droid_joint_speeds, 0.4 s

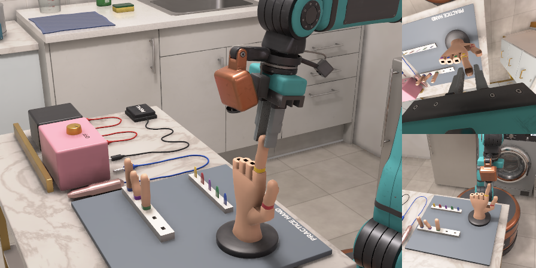R joints -20 -15 100 -2 85 15, 510 151 254, 17 2 -98, -9 100 1, 23. Camera 965 978 674, -34 -85 -40, -93 38 -1

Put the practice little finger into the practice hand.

[0.07, 0.03, -0.17, 0.01, 0.14, -0.08, 0.79]
